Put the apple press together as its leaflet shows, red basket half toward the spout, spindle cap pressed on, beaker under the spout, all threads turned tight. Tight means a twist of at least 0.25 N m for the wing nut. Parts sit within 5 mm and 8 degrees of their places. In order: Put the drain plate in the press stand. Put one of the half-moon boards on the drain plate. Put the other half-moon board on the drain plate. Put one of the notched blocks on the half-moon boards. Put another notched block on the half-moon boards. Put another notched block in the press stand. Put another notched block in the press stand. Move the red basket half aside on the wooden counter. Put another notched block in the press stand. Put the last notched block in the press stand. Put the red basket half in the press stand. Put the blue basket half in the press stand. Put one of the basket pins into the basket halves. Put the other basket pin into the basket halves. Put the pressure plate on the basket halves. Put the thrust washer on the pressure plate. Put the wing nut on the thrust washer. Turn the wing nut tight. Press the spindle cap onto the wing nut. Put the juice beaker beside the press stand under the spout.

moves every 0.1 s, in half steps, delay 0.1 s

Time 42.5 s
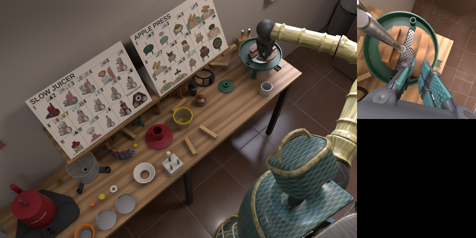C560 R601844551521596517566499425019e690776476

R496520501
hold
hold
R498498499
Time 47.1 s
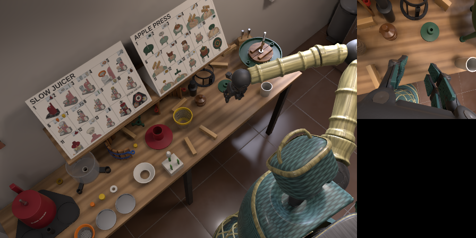C560 R551846479493596526595499531052e673767480

R447524413498456501500e447498517
R448532415498456501500e443502518
R448540415498458501500e435506520
R451544420498460501500e432512519
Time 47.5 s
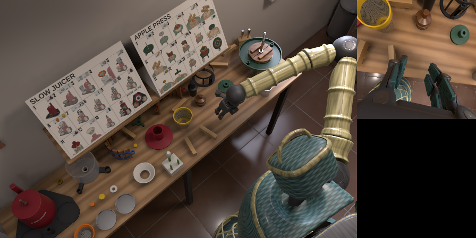C560 R539855458485597521578499563052e660766484

R455546427498464501500e432514517
R463540440498470501500e442514514
R474528457498478501500e459512509
R485516475498486501500
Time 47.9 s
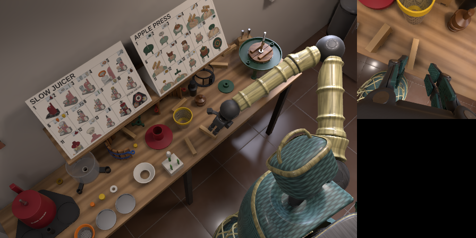C560 R532862447481597517563499577052e647769487

R493506489
hold
hold
R500500500
R498512501500500500477
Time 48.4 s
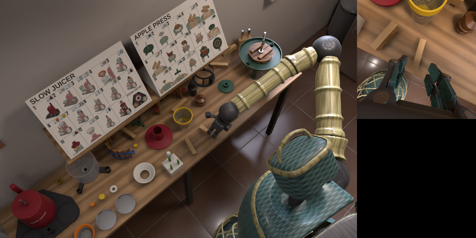C560 R531863446481597516562499578052e646769487

R496534501
R497552503
R497558503e485536512
R498552501e484536511
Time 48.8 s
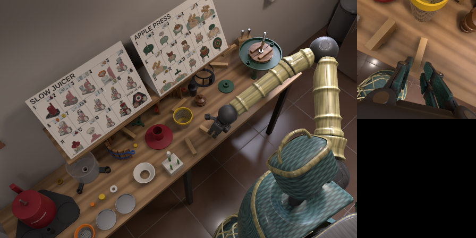C560 R531871446481597516562499578029e642774489

R498542501e488526508
R500526500e490516503
Re498504501
hold
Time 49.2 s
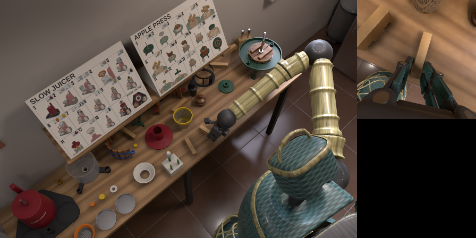C560 R531879447481597516562499578029e641778490

hold
R498500499499500498477
hold
hold
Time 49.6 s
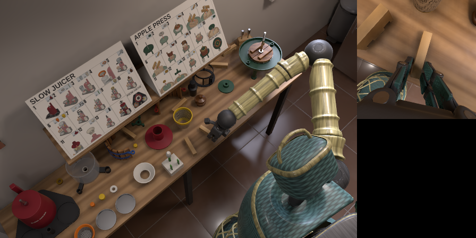C560 R530879446481597516562499578019e640778490

hold
hold
hold
R500476500
R499452502500498500500e517476493
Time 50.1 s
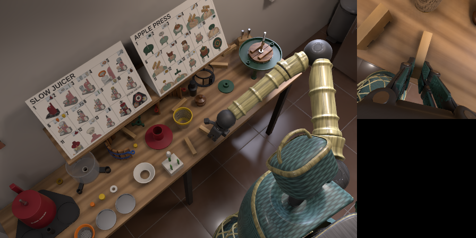C560 R530878446482597516562499578019e641776490

R491432513500492500500e522470490
R485426527500484500500e528466488
R496426545500482500500e548472487
R518436559501486502500e570484485
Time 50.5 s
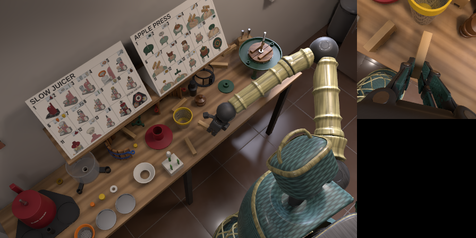C560 R529863451480597514556499583019e648770487

R549458565e593500483
R574478565500502500500e604512480
R582486565500508500500e610520476
R584486564502508499500e604520471
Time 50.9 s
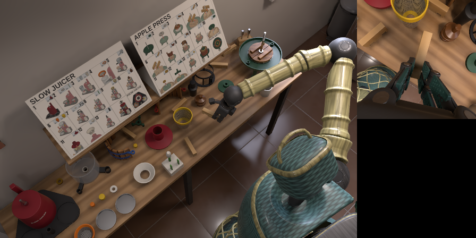C560 R541855465479597513553500585019e671772483

R584488564501508498500e597522469
R584488564501508498500e594526466
R584486564501506498500e594532464
R584486564500506500500
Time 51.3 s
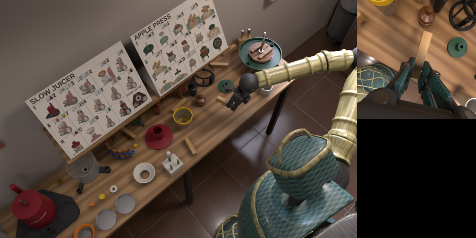C560 R561852481480597515558500581019e693778475

R582486565500508500500
R582486565501508498500
R582488565501508498500
R582486565502508499500e566540459
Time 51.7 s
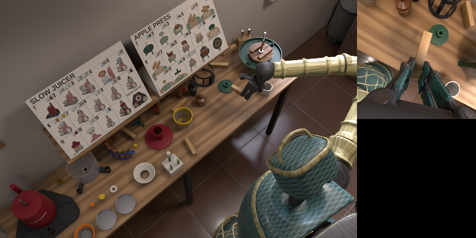C560 R580849495481597516563500578019e710784465

R584488564501508498500
R584488566501508498500
R581486563500508500500
R581484563500508500500
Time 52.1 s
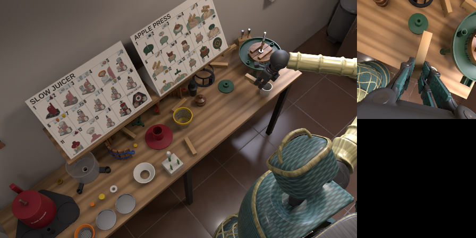C560 R596847508482597517566500575019e722792456

R584486564501508498500
R583488567501508498500
R581486567501508498500
R573486571502508499500
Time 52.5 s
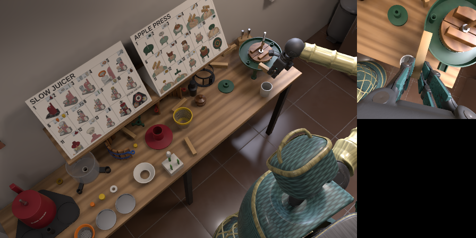C560 R617843524483597517571500571019e729797450

R558488584502508499500
R536490594501508498500
R502496599501506498500e459474540
R473500597501506498500
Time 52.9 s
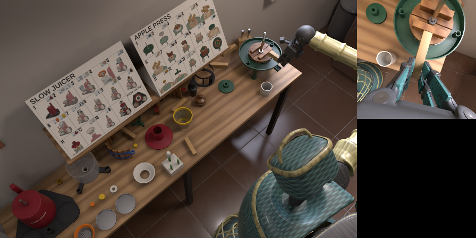C560 R626842541483597518574500567019e725795454

R451502586
R441500572504504499500
R450500551
R463500533
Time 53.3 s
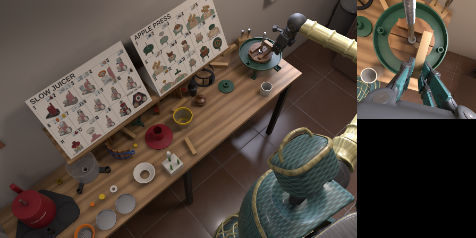C560 R617843559485597518576500565019e712787465

R479500516
R493500506
hold
hold
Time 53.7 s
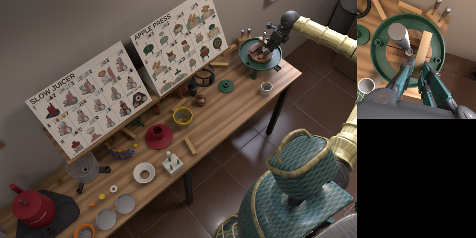C560 R614843562485597519576499565019e709786466

hold
hold
R495496497
R495496497
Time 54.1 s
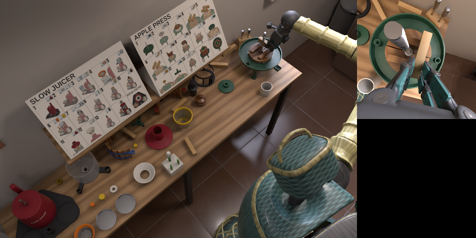C560 R613843562485597519576499565019e709786466

hold
hold
hold
R496502499
